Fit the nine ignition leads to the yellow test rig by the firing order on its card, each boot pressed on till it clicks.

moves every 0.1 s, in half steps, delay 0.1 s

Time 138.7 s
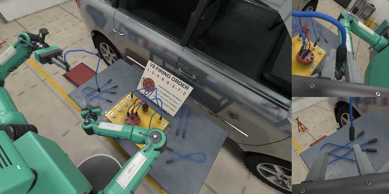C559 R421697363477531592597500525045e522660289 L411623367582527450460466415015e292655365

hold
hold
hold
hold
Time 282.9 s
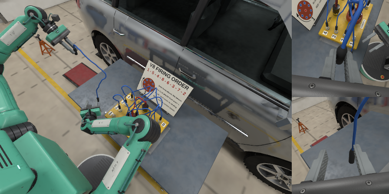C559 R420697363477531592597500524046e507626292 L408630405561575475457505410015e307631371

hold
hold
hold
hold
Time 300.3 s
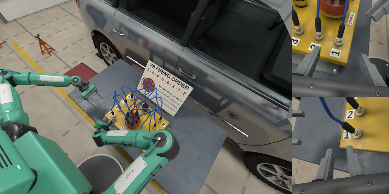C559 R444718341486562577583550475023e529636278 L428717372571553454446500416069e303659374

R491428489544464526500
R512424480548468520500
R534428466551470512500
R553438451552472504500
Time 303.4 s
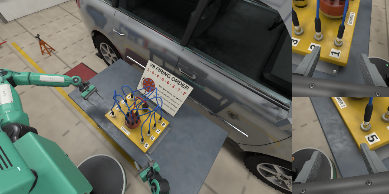C559 R504725279457564563583500556070e539665154 L428717372571553454446500416069e303660374

hold
hold
hold
hold
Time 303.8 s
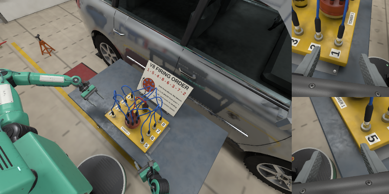C559 R504725279457564563583500556070e539665154 L428717372571553454446500416069e303660374

hold
hold
hold
hold
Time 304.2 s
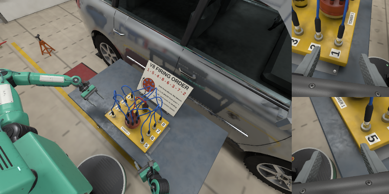C559 R504725279457564563583500556070e539665154 L428717372571553454446500416069e303660374

done
